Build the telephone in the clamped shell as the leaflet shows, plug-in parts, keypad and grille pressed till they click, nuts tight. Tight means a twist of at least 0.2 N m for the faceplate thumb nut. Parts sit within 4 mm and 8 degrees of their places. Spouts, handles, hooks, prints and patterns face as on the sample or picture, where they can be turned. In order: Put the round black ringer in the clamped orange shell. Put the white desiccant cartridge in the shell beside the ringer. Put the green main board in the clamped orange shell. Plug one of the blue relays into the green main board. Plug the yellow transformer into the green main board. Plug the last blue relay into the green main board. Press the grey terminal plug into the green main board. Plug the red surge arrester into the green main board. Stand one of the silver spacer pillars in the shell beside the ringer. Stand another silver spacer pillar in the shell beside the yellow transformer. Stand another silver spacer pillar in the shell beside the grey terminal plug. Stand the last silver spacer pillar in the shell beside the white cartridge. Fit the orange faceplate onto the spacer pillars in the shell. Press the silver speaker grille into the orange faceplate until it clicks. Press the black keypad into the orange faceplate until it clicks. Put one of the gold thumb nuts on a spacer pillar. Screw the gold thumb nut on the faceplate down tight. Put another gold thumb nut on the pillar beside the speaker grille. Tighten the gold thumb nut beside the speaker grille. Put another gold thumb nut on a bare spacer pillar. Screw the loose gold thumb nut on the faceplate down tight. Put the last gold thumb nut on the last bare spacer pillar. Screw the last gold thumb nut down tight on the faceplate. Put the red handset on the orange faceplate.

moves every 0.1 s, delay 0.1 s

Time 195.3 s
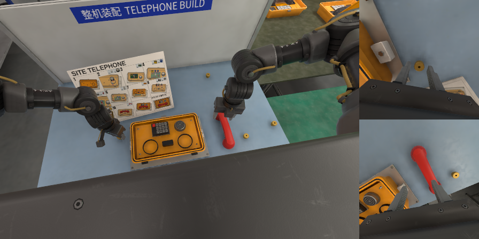C563 R546663330500600500600500491062e600564334 L421689316500600500406500534042e379578300

hold
hold
hold
L500500500500499500473
hold
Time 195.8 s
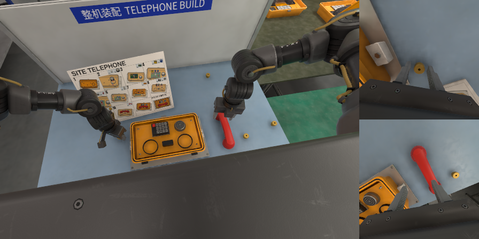C563 R546663330500600500600500491062e600564334 L422690316500600500406500534042e379579300

hold
hold
hold
hold
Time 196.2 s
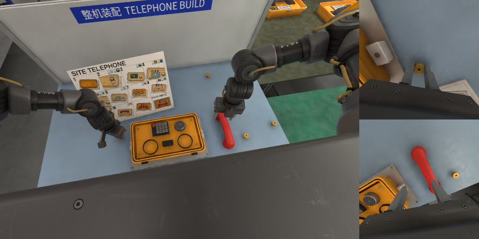C563 R546663330500600500600500491062e600564334 L422690316500600500406500533026e379579300

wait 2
L500493500
L500484500500499500500
L502469498500498500500
L506457494500495500500
L516449487500489500500
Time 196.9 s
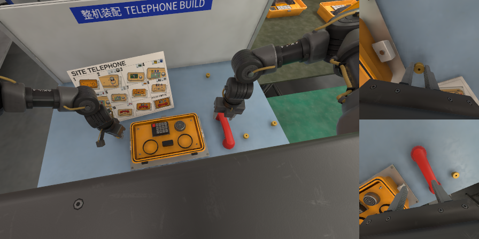C563 R546663330500600500600500491062e600564334 L422682316500600501405500531026e376573300

L527449479499481500500e508473512
L539461469499473500500e520484518
L547476463499467500500e534497523
L548491461499466500500
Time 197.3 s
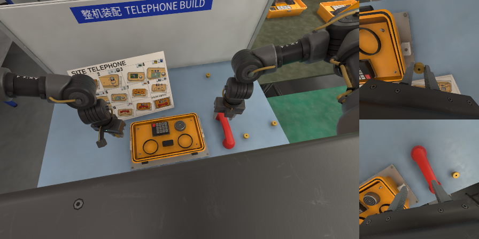C563 R546663330500600500600500491062e600564334 L433665307500600501400500504026e382566306

L546498463499467500500
L538502469500473500500
L531504475500478500500
L518507485500486500500
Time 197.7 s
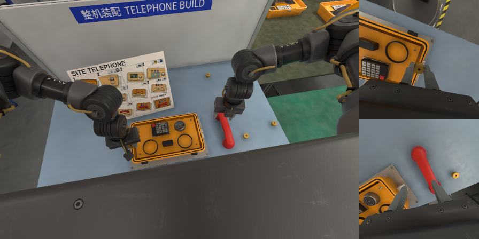C563 R546663330500600500600500491062e600564334 L449664294500600501406500465026e399572313

L508510493
L501509498
L500506499
L499502500
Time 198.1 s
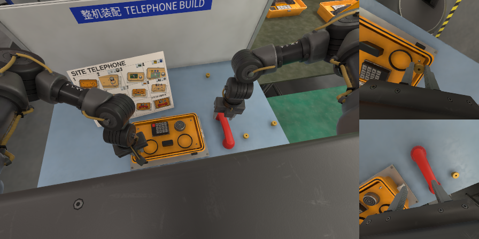C563 R546663330500600500600500491062e600564334 L453667291500600500410500457026e401575313

hold
hold
hold
R500500500
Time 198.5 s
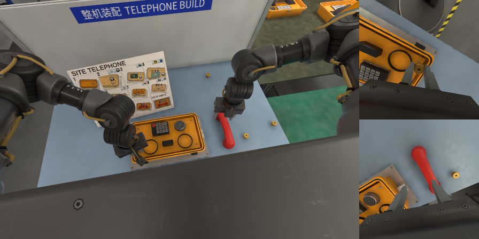C563 R546663330500600500600500491062e600564334 L453668291500600500410500457026e401576313

L500501500
L500504499
L500507499
L500509499
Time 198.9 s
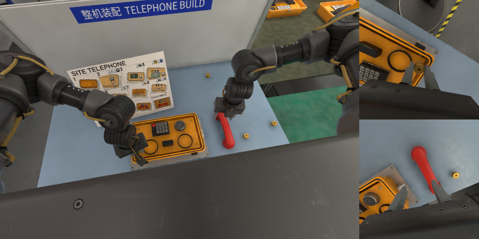C563 R546663330500600500600500491062e600564334 L453669291500600500410500457026e401577313

L500509500
L500508500
L500505500500506500500
L500502500500519500500
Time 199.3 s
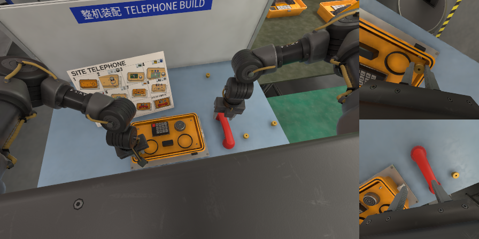C563 R546663330500600500600500491062e600564334 L453672291500600500409500459026e401579312

L500501500500536500500e503496502
L500501500500552500500
L500501500500562500500
L500501500500566500500
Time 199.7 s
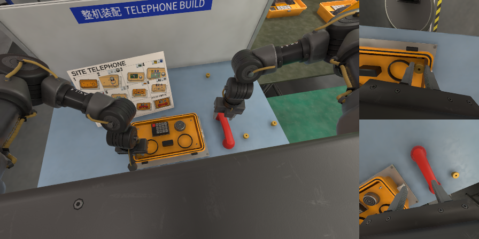C563 R546663330500600500600500491062e600564334 L453672291500600500402500518026e402578313

L501501500500568500500e505494504
L501501500500568500500
L501501500500568500500
L501501500500567500500
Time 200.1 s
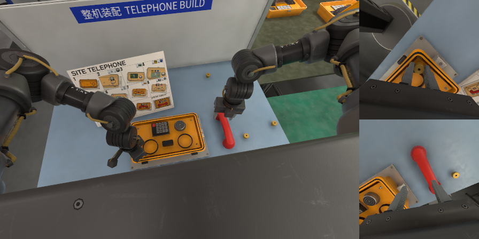C563 R546663330500600500600500491062e600564334 L453672291500600500452500588026e403575314

L501501500500567500500e506494503
L501501500500567500500
L501501500500568500500
L501501499500568500500
